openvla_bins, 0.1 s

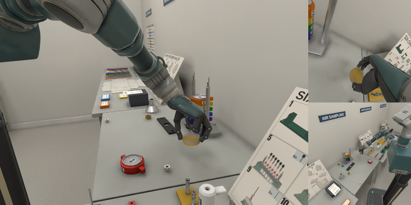R 114 104 623, 5 97 24, 98 0 -20, 49, tips 15 15 124, 24 79 125, 6 78 125, -10 40 59, -21 40 53. Base. Camera 388, -5 -95 -31

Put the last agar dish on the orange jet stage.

125 112 141 128 122 126 91 128 128 128 128 128 128 128 128 128 128 128 128 128 128 128 128 128 128
